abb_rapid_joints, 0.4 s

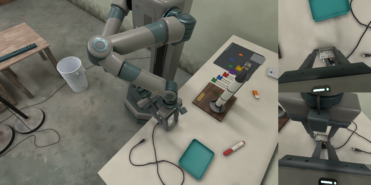R joints 56 -18 -88 86 -129 47 7, 354 461 825, -7 79 -61, 100 9 0, 23. L joints 95 -14 116 139 116 57 -36, 328 504 817, -2 26 -97, 100 9 0, 72. Torso joints 656. Camera 681 664 1612, -35 -45 -82, -79 61 0
T_ROB_R: MoveAbsJ [56.3,-17.7,-88.2,85.9,-129.4,47.1,7.3], vmax, fine, tool0;
T_ROB_R: g_MoveTo 22.8;
T_ROB_L: MoveAbsJ [94.9,-13.6,116.5,138.8,116.0,57.5,-35.9], vmax, fine, tool0;
T_ROB_L: g_MoveTo 71.6;
Set_torso [656.3];

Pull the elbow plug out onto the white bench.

T_ROB_R: MoveAbsJ [56.2,-17.6,-88.2,86.2,-129.4,47.2,7.4], vmax, fine, tool0;
T_ROB_R: g_MoveTo 0.0;
T_ROB_L: MoveAbsJ [94.9,-13.4,116.4,138.7,116.0,57.6,-36.0], vmax, fine, tool0;
T_ROB_L: g_MoveTo 61.5;
